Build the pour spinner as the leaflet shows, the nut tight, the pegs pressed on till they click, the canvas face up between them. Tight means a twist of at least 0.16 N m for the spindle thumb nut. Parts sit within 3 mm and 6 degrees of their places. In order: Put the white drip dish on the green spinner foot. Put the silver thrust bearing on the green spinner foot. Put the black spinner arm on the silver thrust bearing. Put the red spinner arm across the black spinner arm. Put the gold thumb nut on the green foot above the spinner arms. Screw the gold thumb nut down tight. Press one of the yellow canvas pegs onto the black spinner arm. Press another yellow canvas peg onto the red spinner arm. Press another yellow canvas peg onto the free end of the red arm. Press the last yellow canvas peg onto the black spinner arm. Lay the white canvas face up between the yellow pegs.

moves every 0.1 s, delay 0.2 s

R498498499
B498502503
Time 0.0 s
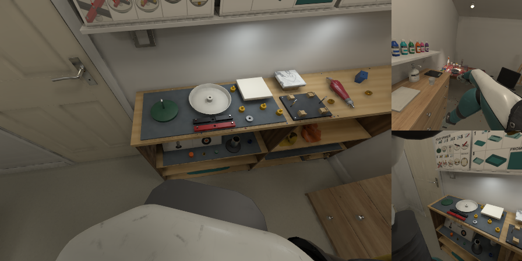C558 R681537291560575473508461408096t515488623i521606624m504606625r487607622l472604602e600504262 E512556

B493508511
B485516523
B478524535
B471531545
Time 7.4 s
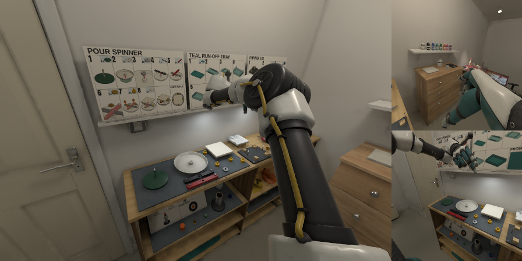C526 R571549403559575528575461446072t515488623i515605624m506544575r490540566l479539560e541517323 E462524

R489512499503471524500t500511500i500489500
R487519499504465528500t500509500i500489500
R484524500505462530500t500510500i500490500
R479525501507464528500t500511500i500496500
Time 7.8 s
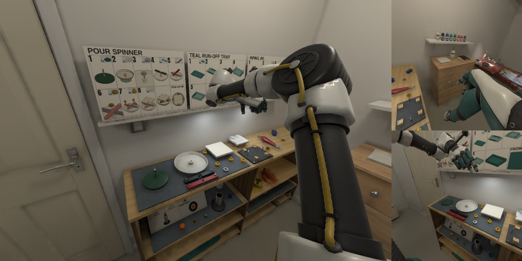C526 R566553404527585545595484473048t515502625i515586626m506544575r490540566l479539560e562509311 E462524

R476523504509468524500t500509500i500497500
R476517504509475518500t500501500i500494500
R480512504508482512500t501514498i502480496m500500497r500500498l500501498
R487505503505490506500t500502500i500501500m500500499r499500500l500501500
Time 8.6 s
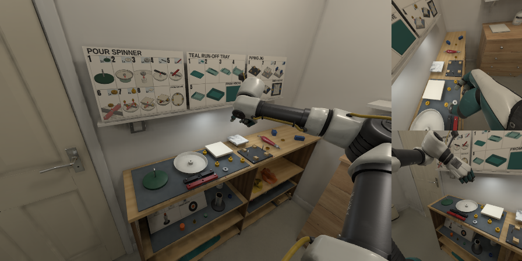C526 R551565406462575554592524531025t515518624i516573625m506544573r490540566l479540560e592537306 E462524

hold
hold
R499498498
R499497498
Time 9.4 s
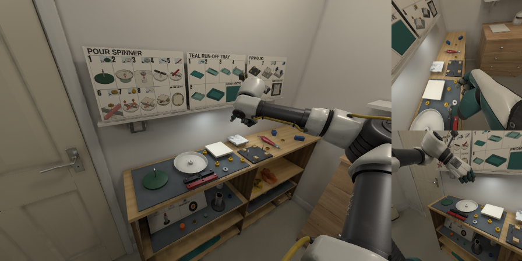C526 R551565406462576553592524531029t515516624i515577625m506544575r490540566l479539560e592537306 E462524

hold
R500499501501500501500
R502500504502500502500
R503501507503499502500
R505502510504499502500
R506504513505499503500
R507506515506499503500
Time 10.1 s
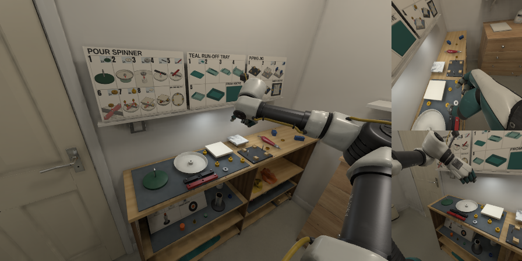C526 R552565408461574555591525532029t515516624i515577625m506544575r490540566l479539560e593540307 E462524

R508508516506498504500
R509510517507498504500
R509513519507499504500
R508518520508499503500
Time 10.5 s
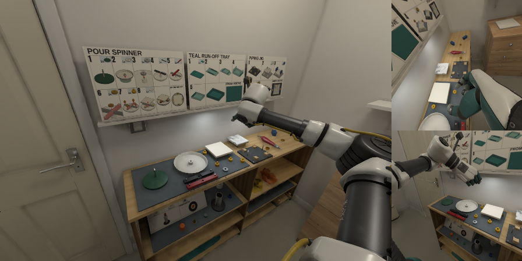C526 R555568414456568559590527535029t515516624i515577625m506544575r490540566l479539560e594549309 E462524

R508521520508500503500
R506525519508499503500e489553507
R504527519508500502500e486551508
R500532518507499501500
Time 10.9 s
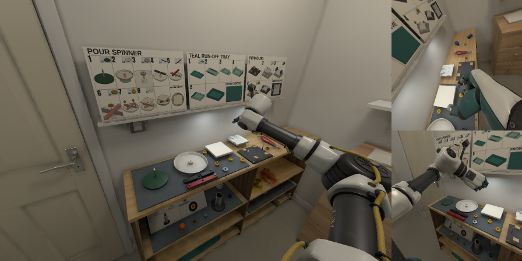C526 R558574422452560564588528540029t515516624i515577625m506544575r490540566l479539560e594565311 E462524

R496536517507499500500
R491539515506499499500
R486541513506499498500
R480542511505499498500
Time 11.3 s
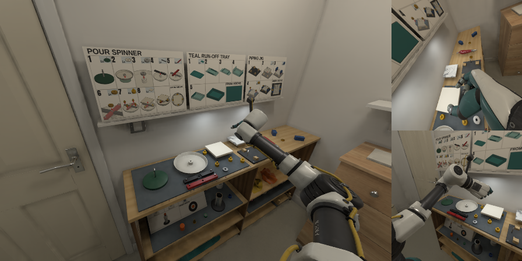C526 R559589430450553569586525544029t515516624i515577625m506544575r490540566l479539560e585589314 E462524

R475543509504498497500
R468542506503497496500
R463542504503497496500
R458539502502496495500
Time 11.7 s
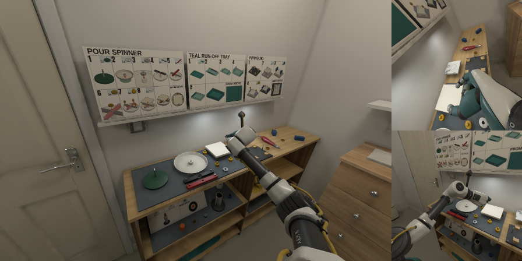C526 R552603435450550570586520547029t515516624i515577625m506544575r490540566l479539560e575602315 E462524

R455537500502495495500
R451534497502494495500
R450530495502494495500
R450526494501494495500
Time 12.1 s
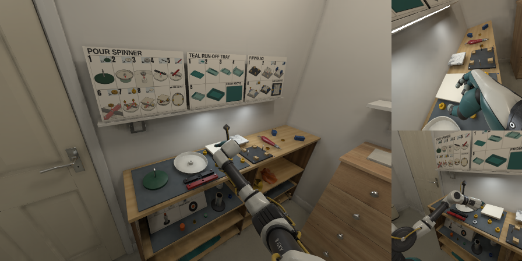C526 R537619436449552569584513552029t515516624i515577625m506544575r490540566l479539560e559615314 E462524

R451521493501494495500
R453518492501494495500
R456515491501494496500
R461511492501495496500
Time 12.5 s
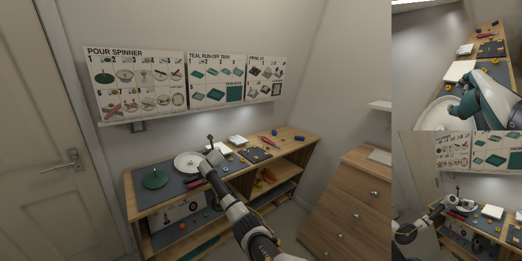C526 R518631434448554566581507559029t515516624i515577625m506544575r490540566l479539560e544622312 E462524

R467508492501496497500
R473505493501496497500
R480503494
R487501496500498499500
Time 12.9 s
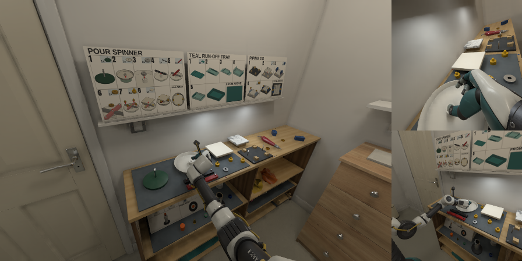C526 R503637432446557562577502564029t515516624i515577625m506544575r490540566l479539560e533625310 E462524

R494500497500499500500
hold
hold
hold
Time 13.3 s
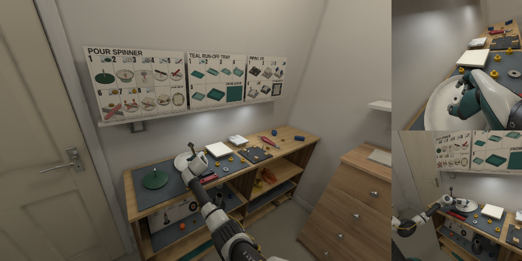C526 R497638430445558561575500567029t515516624i515577625m506544575r490540566l479539560e529626309 E462524

hold
hold
R500497498
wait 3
R500506502498500498500
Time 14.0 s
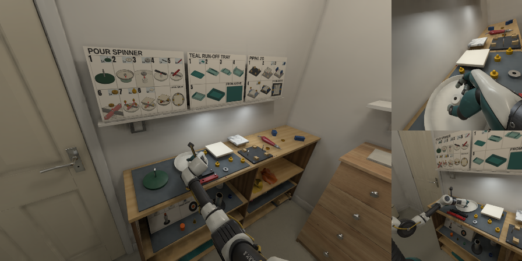C526 R497638430445557561575500567029t515516624i515577625m506544575r490540566l479539560e529626309 E462524

R501515505496500496500
R501522507495500495500
R501521507496500495500
R499517506497500497500
R498512504498500498500
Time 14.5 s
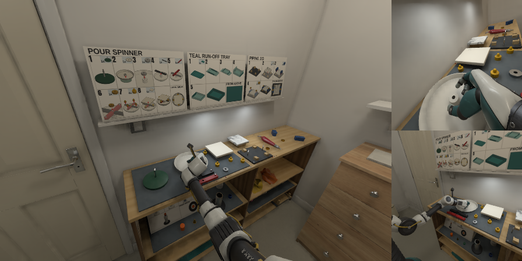C526 R497644432448562558575500567029t515516624i515577625m506544575r490540566l479539560e527624310 E462524

R497507502
R497503501
R498500500
hold
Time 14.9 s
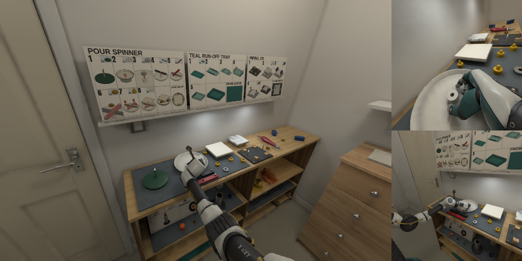C526 R497650434450566556575500567029t515516624i515577625m506544575r490540566l479539560e524622312 E462524

hold
Rt500506500i500496500
hold
hold
Rt500504500i500497500
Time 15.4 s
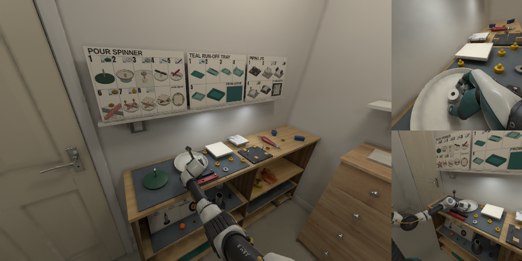C526 R496650435450566556575500567026t515519624i515575625m506544575r490540566l479539560e523621313 E462524

Rt500503500i500497500
Rt500503500i500497500
Rt500503500i500497500
Rt500499500i500497500
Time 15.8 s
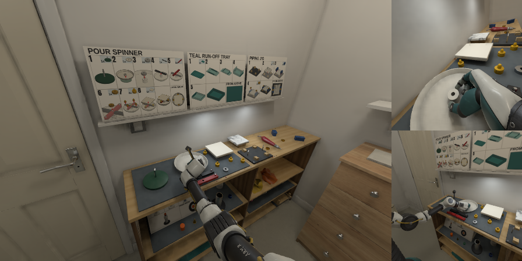C526 R497650435450566556575500567019t515523624i516571625m506544575r490540566l479539560e523621313 E462524

Ri500497500
Rt500498500i499497500
Ri499497500
Rt500501500i500501500
Rt501506499i501496499m500500499l500500499
Rt501514497i502489497m500500497r500500497l500500497
Rt502521495i503481495l501500497
Rt501521494i502481494m500500497r500500497
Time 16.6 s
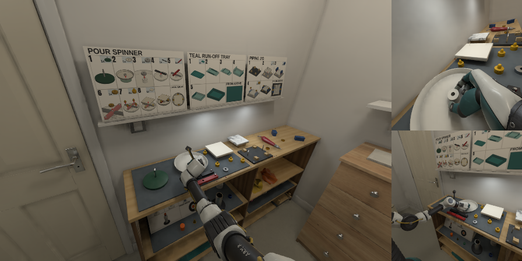C526 R497650435450566556575500567017t515523624i515568625m506544574r490540566l478539560e523621313 E462524

Ri502481494m500500497r500500497l501501498
R500494498m500500497l501500498
R500489498m500500497r500500497l500500498
R497480496500499500500i503480494m500500497r500500497l500500498
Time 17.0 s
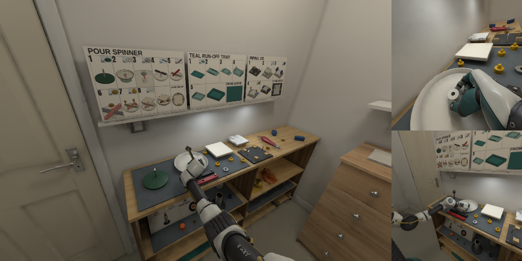C526 R497650435450566556575500567014t515526624i515566625m506544570r490540562l479540556e523621313 E462524

R493473493
R485466487500497500500t503520494m500500497r500501497l500501498
R478462481500496500500
R475463479501495500500m500500497l500501498
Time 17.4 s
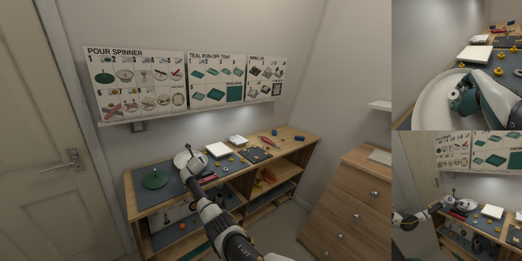C526 R496645434449566556574500567014t514526624i515566625m506544567r490540559l479540554e523622312 E462524

R477469481500495500500
R482477485500496500500m500501498r499501499
R487483489500497500500
R492491493
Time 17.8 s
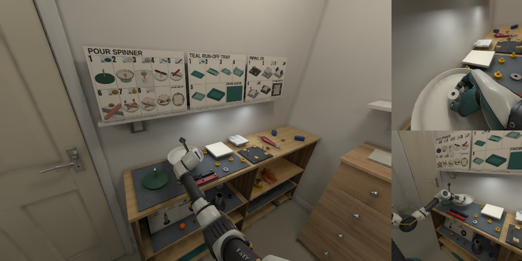C526 R487632427447566553570500571014t515526624i515566625m507544564r490541557l478541552e522624310 E462524

R496495496r500502499l500501499
hold
hold
hold
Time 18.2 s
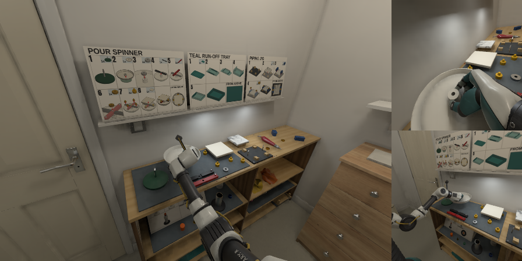C526 R483628424445566552568500573014t515526624i515566625m507545563r490542556l478542551e520624309 E462524

R493494493500499500500
R485491488501498500500
R475487480501496501500
R469485476501495501500
R463483471501494501500
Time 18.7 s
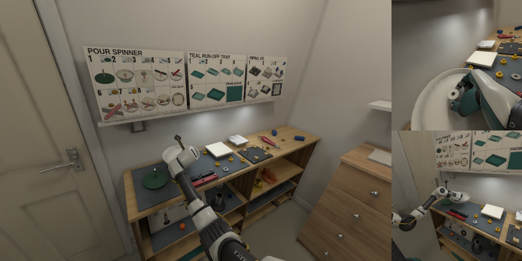C526 R481627422445566551568500574014t515526624i515566625m507545563r490543556l478542551e518625308 E462524

R459485469501494500500
R457489468501493500500
R457493468501493501500
R462500471501493501500
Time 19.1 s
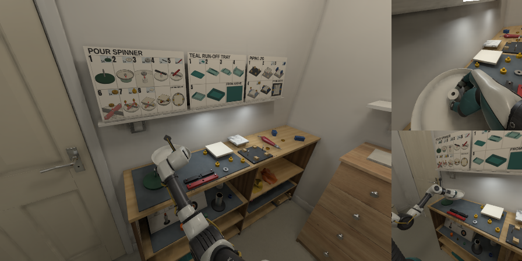C526 R466622411440565547561499579014t515526624i515566625m507545563r490543556l478542551e508627301 E462524

R467505474501494501500
R476509481501496500500
R484509487
R492506493500499500500
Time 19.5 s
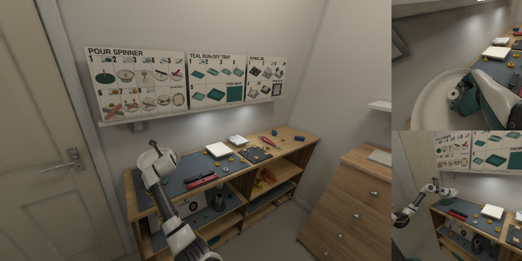C526 R453622402436564543555499583014t515526624i515566625m507545563r490543556l478542551e502628295 E462524

hold
hold
hold
R499499498
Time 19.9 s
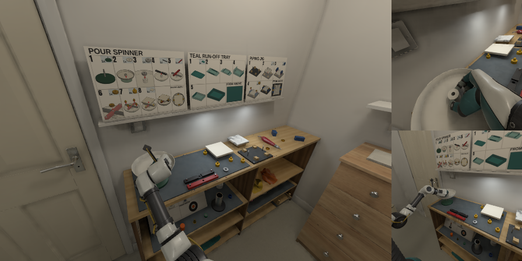C526 R449625399435564542554498584014t515526624i515566625m507545563r490543556l478542551e500629292 E462524

R499500498500500501500
R499502498
R500503498
R500504498501500500500
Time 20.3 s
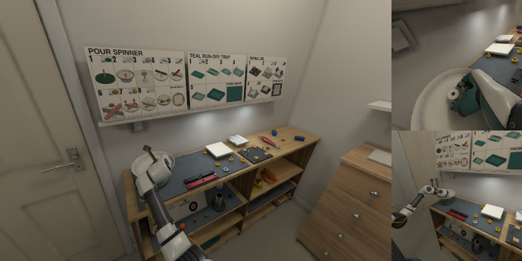C526 R448626398435563542554499584014t515526624i515566625m507545563r490543556l478542551e499629291 E462524

R500504499
R500504499
R500504499
R500504498
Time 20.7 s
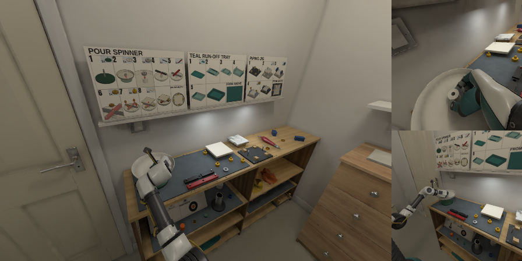C526 R448628398435563542554499584014t515526624i515566625m507545563r490543556l478542551e500630291 E462524

R500504498
R500504498
R500504498
R500504499
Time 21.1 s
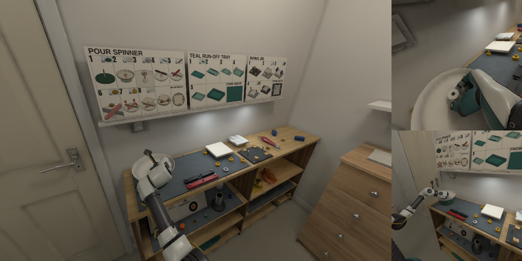C526 R448631398435563542553498584014t515526624i515566625m507545563r490543556l478542551e501631290 E462524

R500504499
R499505499
R499504498
R499504498
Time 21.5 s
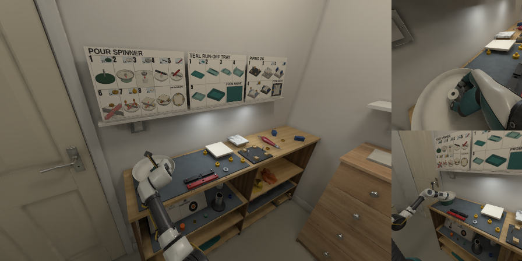C526 R448633398435563542554499584014t515526624i515566625m507545563r490543556l478542551e501631290 E462524

R499504498
R499504499t502519495i504479493
R499504499
R500504499
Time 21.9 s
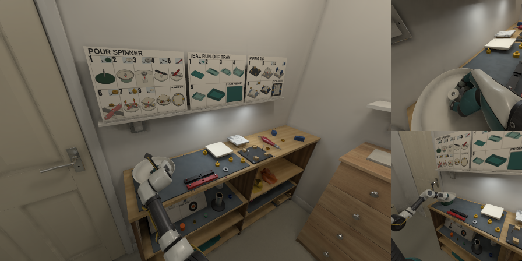C526 R448635398435563543554498584014t515526624i515566625m507545563r490543556l478542551e502632289 E462524

R499504498
R499505499
R499505499
R499505499
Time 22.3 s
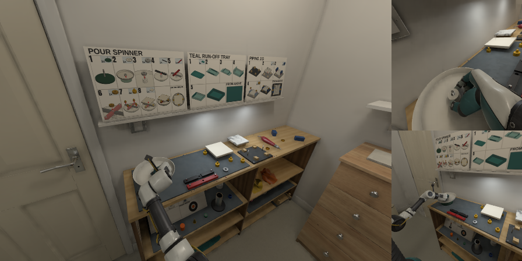C526 R448638398435563543554498584014t514526624i516566625m507545563r490543556l478542551e502632289 E462524

R499504498
R499504498
R499505499
R499505499
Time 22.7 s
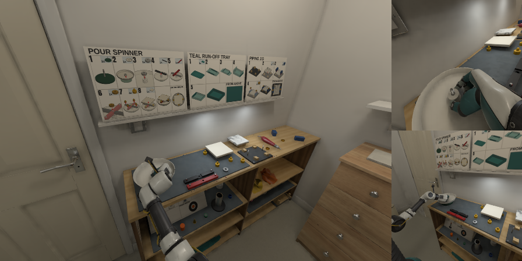C526 R448640398435563542554498584014t514526624i516566625m507545563r490543556l478542551e502632288 E462524

R499505498
R499504499
R499504499t504519495
R499503499
